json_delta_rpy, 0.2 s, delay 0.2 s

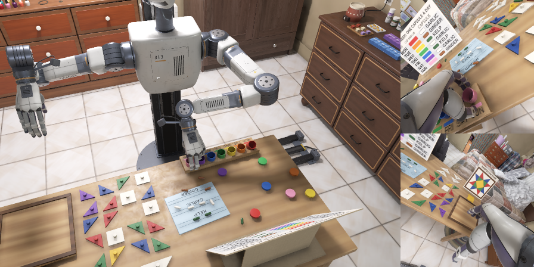R 354 -493 278, 0 0 -100, 100 0 0, 96, tips 15 -12 123, 21 106 124, 4 106 125, -13 107 122, -28 104 102. L 463 0 36, 0 0 -100, -100 -8 0, 49, tips 15 -15 124, 24 -81 125, 6 -77 125, -10 -39 62, -22 -40 56. Base. Camera 1266 -197 1025, -68 20 -71, 27 96 1

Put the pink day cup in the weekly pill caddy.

{"left": {"position": {"x": 0.2, "y": -0.5, "z": 15.0}, "grip": 0.35, "thumb": {"thumb_x": 0.2, "thumb_y": -15.2, "thumb_z": -1.9}, "index": {"index_x": -1.0, "index_y": 5.8, "index_z": -1.7}, "middle": {"middle_x": 0.0, "middle_y": 5.8, "middle_z": -1.2}, "ring": {"ring_x": 0.0, "ring_y": -0.8, "ring_z": -3.1}, "little": {"little_x": -0.1, "little_y": -0.2, "little_z": -2.0}}}
